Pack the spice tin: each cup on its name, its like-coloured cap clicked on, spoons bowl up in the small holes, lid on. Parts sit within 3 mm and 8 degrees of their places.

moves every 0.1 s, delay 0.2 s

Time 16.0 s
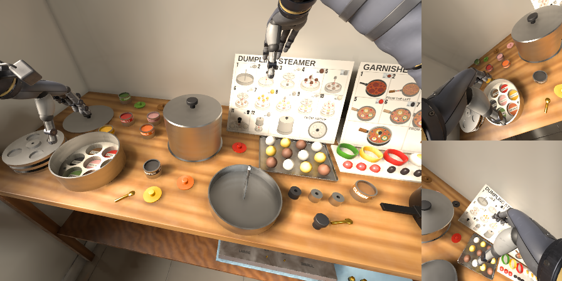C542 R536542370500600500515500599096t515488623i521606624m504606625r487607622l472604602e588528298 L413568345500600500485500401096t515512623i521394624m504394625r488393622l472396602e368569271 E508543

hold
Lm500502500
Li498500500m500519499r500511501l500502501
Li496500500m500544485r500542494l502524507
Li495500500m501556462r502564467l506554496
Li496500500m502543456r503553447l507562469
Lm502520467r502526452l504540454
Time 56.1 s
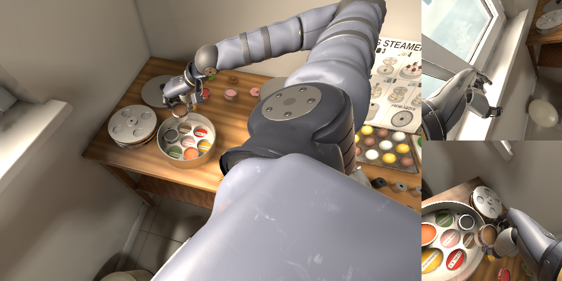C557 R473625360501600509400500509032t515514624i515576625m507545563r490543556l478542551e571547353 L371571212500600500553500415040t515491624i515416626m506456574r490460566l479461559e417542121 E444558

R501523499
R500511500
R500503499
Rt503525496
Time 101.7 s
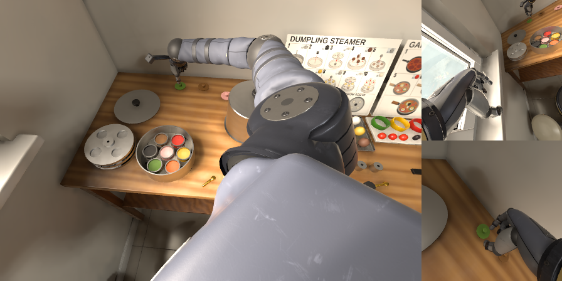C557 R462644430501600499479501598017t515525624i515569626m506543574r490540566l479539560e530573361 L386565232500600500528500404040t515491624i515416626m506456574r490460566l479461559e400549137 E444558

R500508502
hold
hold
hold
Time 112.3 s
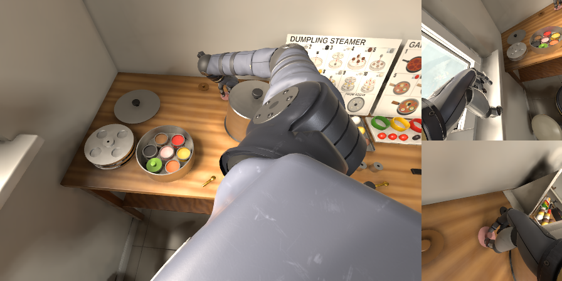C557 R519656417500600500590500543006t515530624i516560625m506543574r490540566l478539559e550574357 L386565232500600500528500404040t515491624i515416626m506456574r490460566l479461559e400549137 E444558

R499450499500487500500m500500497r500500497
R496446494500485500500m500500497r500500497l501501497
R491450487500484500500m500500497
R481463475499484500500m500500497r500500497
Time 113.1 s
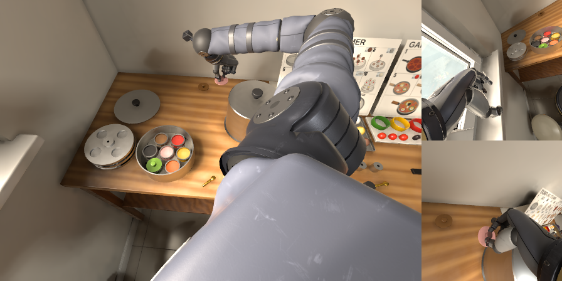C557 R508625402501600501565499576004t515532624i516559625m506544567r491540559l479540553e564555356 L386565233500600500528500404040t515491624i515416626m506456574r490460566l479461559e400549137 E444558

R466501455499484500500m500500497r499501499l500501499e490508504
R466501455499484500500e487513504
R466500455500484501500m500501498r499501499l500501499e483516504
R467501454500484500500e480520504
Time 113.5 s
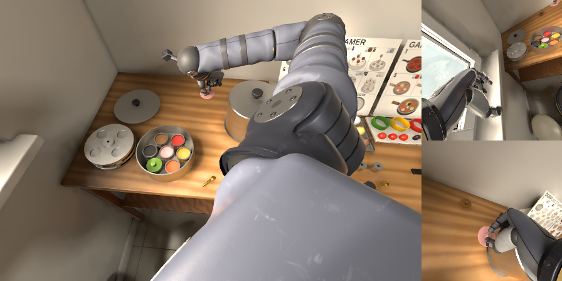C557 R495625385501600501548499588004t515532624i516559625m506544564r490541558l479540552e561558357 L386565232500600500528500404040t515491624i515416626m506456574r490460566l479461559e400549137 E444558

R466499455500484500500e476524503
R466500455499485500500r500501499l500501499e472526502
R467501455499485500500
R466501455499484500500
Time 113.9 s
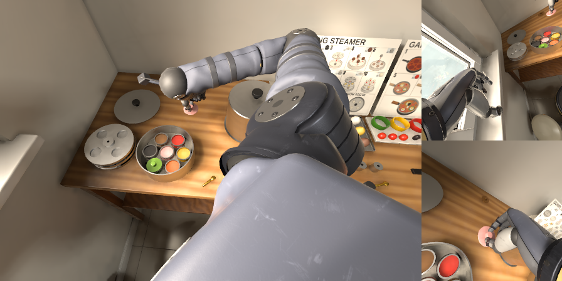C557 R478625363500600501524499597005t515532624i516559625m506545563r490542557l478541551e550570359 L386565233500600500528500404040t515491624i515416626m506456574r490460566l479461559e400549137 E444558

R467503455500484500500
R469511458500484500500
R472522463500484500500e470522493
R481532475500486500500e484516493
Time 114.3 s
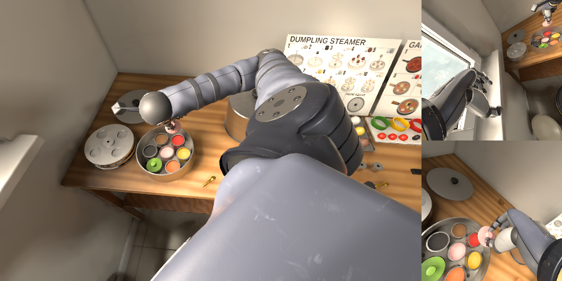C557 R466626346500600501503499600005t515532624i516559625m506545563r490542556l478542551e538579358 L386565232500600500528500404040t515491624i515416626m506456574r490460566l479461559e400549137 E444558

R490536487499488501500e498511494
R498532495499492501500e506508495
R501524499e504505497
R500512500e501502498
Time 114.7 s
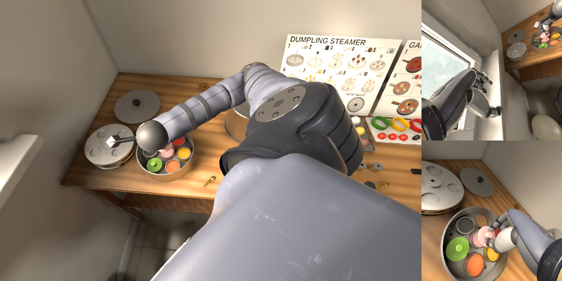C557 R458641337500600500482500598005t515532624i516559625m506545563r490542556l478542551e531587355 L386565232500600500528500404040t515491624i515416626m506456574r490460566l479461559e400549137 E444558

R500504500500500500500
hold
hold
R501502501
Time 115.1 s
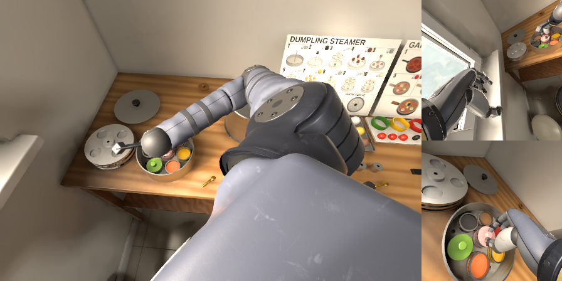C557 R458644337500600500482500598005t515532624i516559625m506545563r490542556l478542551e531588354 L386565233500600500528500404040t515491624i515416626m506456574r490460566l479461559e400549137 E444558

R502505501
R501508501
R500509500
R500509499
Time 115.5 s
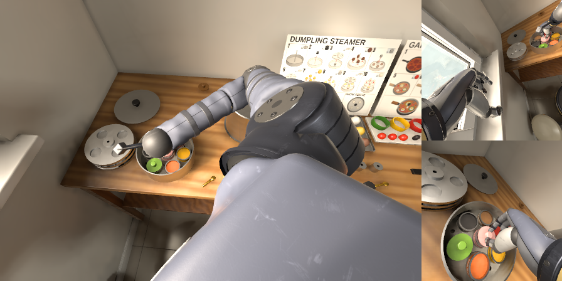C557 R459646337500600500482500598005t515532624i516559625m506545563r490542556l478542551e532588354 L386565232500600500528500404040t515491624i515416626m506456574r490460566l479461559e400549137 E444558

R500508500
R500507500
R501509500t503516495r500501500
hold
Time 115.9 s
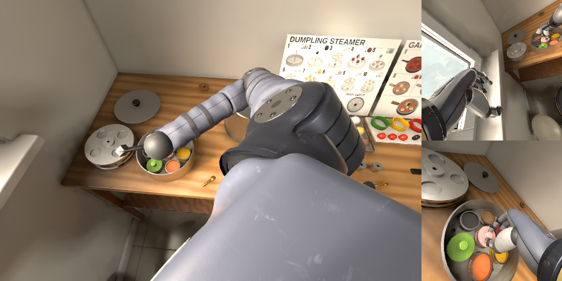C557 R458648337499600501482499598005t515532624i516559625m506545563r490542556l478542551e531589354 L385565233500600500528500404040t515491624i515416626m506456574r490460566l479461559e399549137 E444558

R501509500
hold
hold
R501503500t501512497i501489496
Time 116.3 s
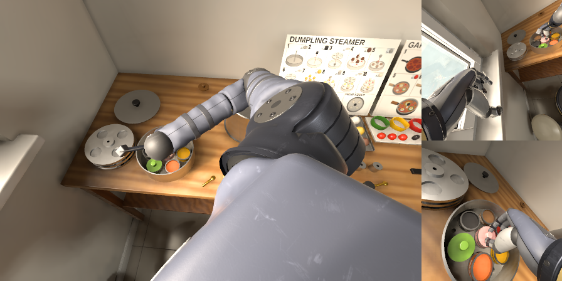C557 R458649337499600501482499598005t515532624i516559625m506545563r490543556l478542551e531589354 L385565233500600500528500404040t515491624i515416626m506456574r490460566l479461559e399549137 E444558

R501499500t500504499i500496499
R501497500t500499500i500501500
R501494500t500498500i500502500
R501482500500503500500t500497500i500503500
R501468500500506500500t500501500i500499500
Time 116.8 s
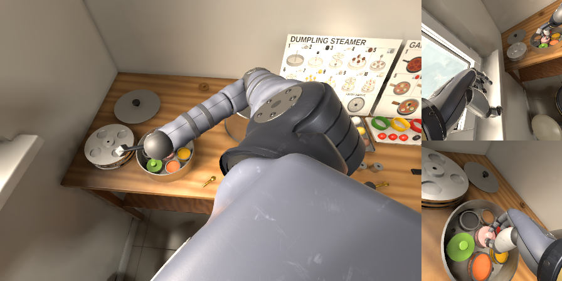C557 R459647337500600500482500598008t515530624i516561625m506545563r490543556l478542551e532589353 L386565232500600500528500404040t515491624i515416626m506456574r490460566l479461559e400549137 E444558

R503457502500509500500t501496500i500506500m500499503r500499502l500499502e492489507
R505452506500512500500t500496500i499507500m500498504r500497504l500499503e489480512
R511453512500513500500t500495500m500499507r500498506l501498506e491460519
R516458515500513499500m500500504r500500504l500499504e497446522
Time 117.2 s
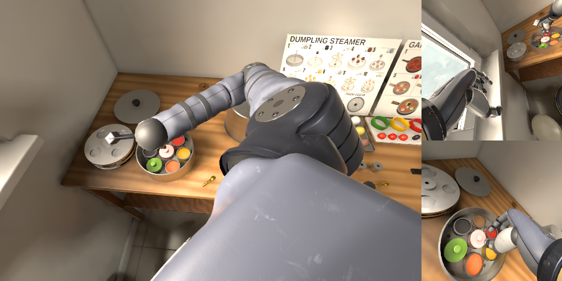C557 R460630338500600500495500600012t515527624i516565625m506544565r490542558l478541552e529584357 L386565233500600500528500404040t515491624i515416626m506456574r490460566l479461559e400549137 E444558

R524464521500514499500m500500503r500500503e511450516
R531469527499515499500m500500502r500500502l500500502e529461509
R536477532499515500500m500500502r500500502e541471502
R538484535500514500500m500500502r500500502e546477497
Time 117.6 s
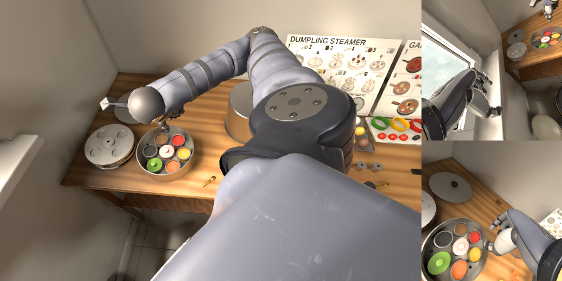C557 R470614347500600500515500599016t515525624i515569625m506543570r490541563l478540556e534564363 L386565233500600500528500404040t515491624i515416626m506456574r490460566l479461559e400549137 E444558

R539492536500514500500m500500502r500500502l500500502e544480492
R538496536500514500500m500500502
R539499536500515499500m500500502r500500502l501500501
R539500536500515499500m500500502l501499501
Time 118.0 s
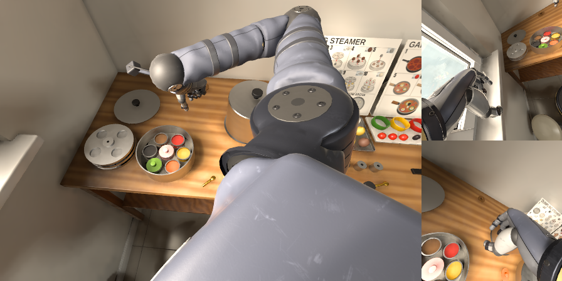C557 R486610362500600500536500593016t515524624i515569625m506543572r490541565l478540559e554555360 L385565232500600500528500404040t515491624i515416626m506456574r490460566l479461559e400549137 E444558

R539500537501514500500m500501502
R540500537501514500500
R540500536500514500500
R539499536500514500500
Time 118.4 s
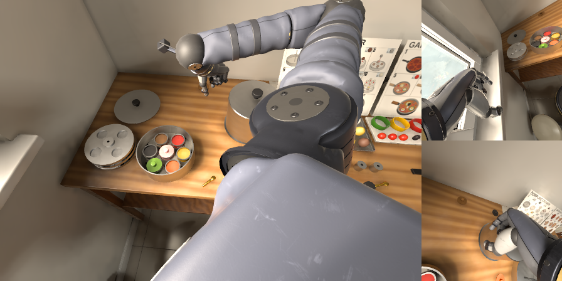C557 R503610378500600500555500583017t515524624i515569625m506543574r490541566l479539560e568547354 L386565232500600500528500404040t515491624i515416626m506456574r490460566l479461559e400549137 E444558

R539499536501515500500
R539500536501515500500
R539501536500514499500
R539502536500514499500
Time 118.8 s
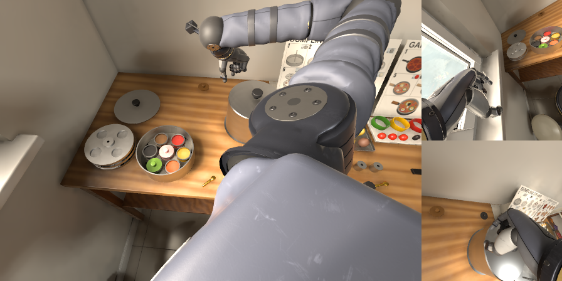C557 R520610393500600500572500569017t515524624i515569625m506544574r490541566l479539560e576542349 L386565233500600500528500404040t515491624i515416626m506456574r490460566l479461559e400549137 E444558

R538506536500514500500
R538511535501515500500
R536520533501515500500
R532528530501514500500
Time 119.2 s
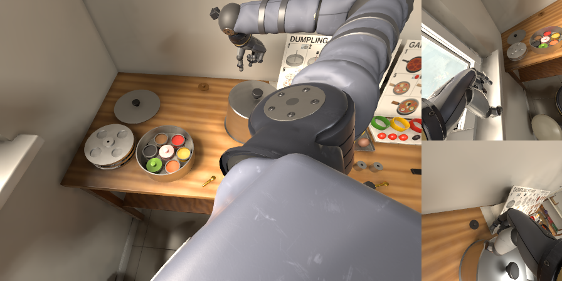C557 R537613409500600500585500552017t515524624i515569625m506544574r490541566l479539560e577542348 L386565232500600500528500404040t515491624i515416626m506456574r490460566l479461559e400549137 E444558

R526537524500514500500
R520544518500514499500
R512549512500514499500
R506549507501514500500
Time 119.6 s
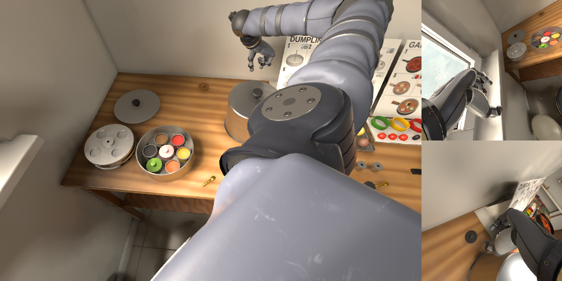C557 R549628419500600499594500533017t515524624i515569625m506544574r490541566l479539560e571547353 L385565232500600500528500404040t515491624i515416626m506456574r490460566l479461559e400549137 E444558

R503542503501511500500
R501530500501506500500e483514508
R500517499500502500500
hold
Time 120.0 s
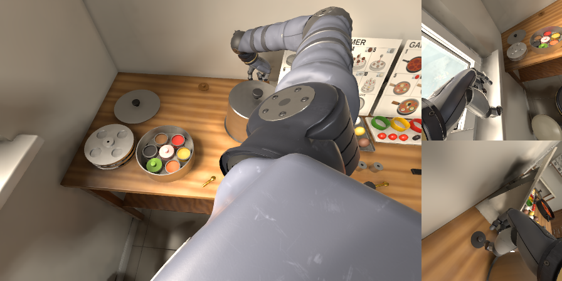C557 R551646421500600500598500518017t515524624i515569625m506544574r490541566l479539560e561556357 L386565232500600500528500404040t515491624i515416626m506456574r490460566l479461559e400549137 E444558

hold
hold
R500506499
R500513499
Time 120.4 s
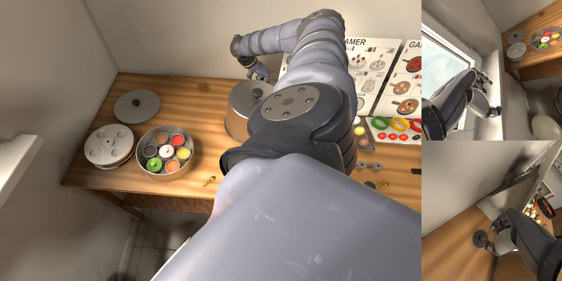C557 R551647421500600500599500517017t515524624i515569625m506544574r490541566l479539560e560556358 L385565233500600500528500404040t515491624i515416626m506456574r490460566l479461559e400549137 E444558

R500518499
R500519500
R500516500
R499512500t500503500i500496500
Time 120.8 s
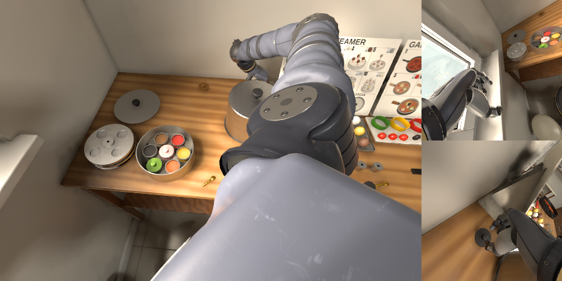C557 R551654421500600500598500517017t515524624i515569625m506544574r490541566l479539560e558560358 L386565232500600500528500404040t515491624i515416626m506456574r490460566l479461559e400549137 E444558

R500507499t500504500
R500504499i500496500
Rt500504500i500495500
hold
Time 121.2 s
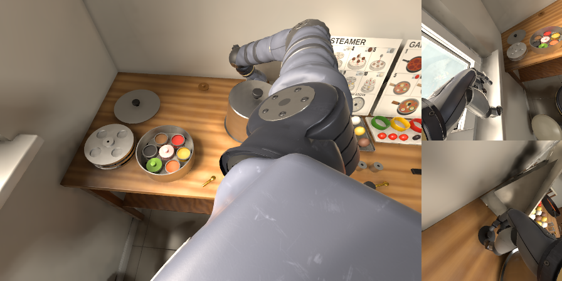C557 R551658421500600500598500517012t515528624i515566625m506544574r490541566l479539560e556562359 L386565232500600500528500404040t515491624i515416626m506456574r490460566l479461559e400549137 E444558

Rt500503500i500495500
Rt500503500i500495500
Rt500503500i501495500
Rt500501500i500497499
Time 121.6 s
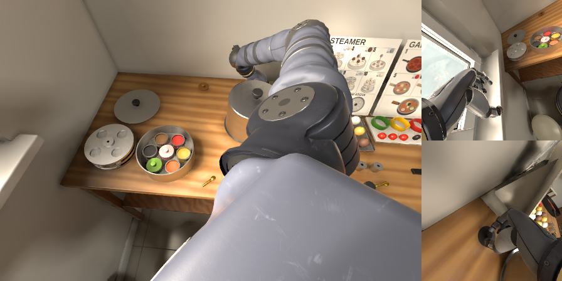C557 R551658421500600500598500517007t515531624i515561626m506544574r490541566l479539560e556562359 L386565232500600500528500404040t515491624i515416626m506456574r490460566l479461559e400549137 E444558

Rt501508498i502492497m500500498r500500498l500500498
Rt501514495i502486494m500500497r500500497
Rt502517494i503485494l501500497
Rt502517494i503484494m500500497r500500497l501501497
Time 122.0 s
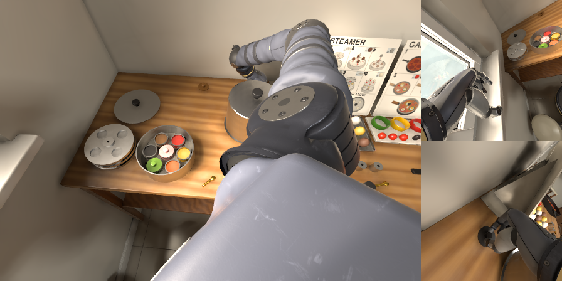C557 R551658421500600500598500517005t515531624i516559625m506544573r490541565l479539558e556562359 L386565232500600500528500404040t515491624i515416626m506456574r490460566l479461559e400549137 E444558

Rt502517495i503485495m500500497r500500497
Rt502516495m500500497l501500498
R500498500i501484494m500500497r500500497l500500498
R500489500
